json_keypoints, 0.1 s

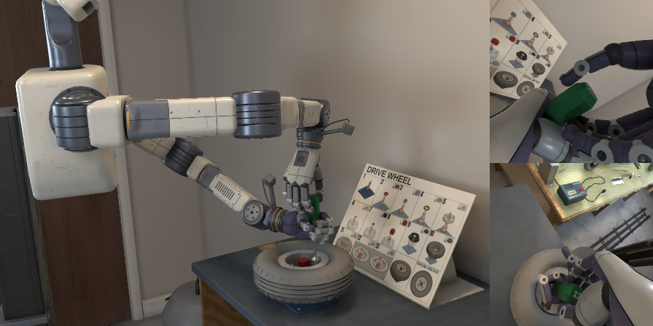R 594 -95 1106, 28 20 -94, -76 -55 -34, 34, tips 15 23 125, 21 71 125, 4 72 125, -13 72 122, -28 73 109. L 598 -159 1056, 3 -100 -1, -100 -3 7, 17, tips 26 -8 126, 20 -40 70, 5 -39 69, -9 -34 60, -21 -38 54. Base. Camera 85 -1429 1562, 24 94 -24, 96 -26 -6
{"right": {"points": [561.1, -119.0, 1218.7, 614.8, -79.9, 1115.2, 574.0, -109.6, 1096.7], "thumb": [15.2, 22.6, 124.6], "index": [21.1, 71.2, 125.4], "middle": [4.3, 71.6, 125.2], "ring": [-12.6, 71.8, 121.7], "little": [-27.9, 73.0, 109.0]}, "left": {"points": [594.4, -39.4, 1056.9, 579.4, -159.8, 1057.4, 615.9, -158.8, 1054.7], "thumb": [26.1, -7.8, 125.5], "index": [20.4, -39.5, 69.8], "middle": [4.9, -39.2, 68.9], "ring": [-9.3, -34.5, 60.4], "little": [-20.9, -38.1, 54.1]}, "base": [0.0, 0.0, 0.000]}

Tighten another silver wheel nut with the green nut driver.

{"right": {"points": [560.8, -118.7, 1218.9, 612.2, -81.6, 1114.3, 576.3, -107.5, 1098.1], "thumb": [15.2, 27.5, 124.6], "index": [21.1, 68.7, 125.3], "middle": [4.3, 70.1, 125.2], "ring": [-12.6, 67.0, 121.7], "little": [-27.9, 68.8, 109.0]}, "left": {"points": [592.4, -36.6, 1060.8, 577.2, -157.0, 1058.1, 613.4, -156.1, 1055.9], "thumb": [26.2, -8.7, 125.6], "index": [20.5, -38.9, 66.1], "middle": [4.7, -40.5, 59.0], "ring": [-7.8, -39.7, 57.0], "little": [-20.6, -38.1, 54.1]}}
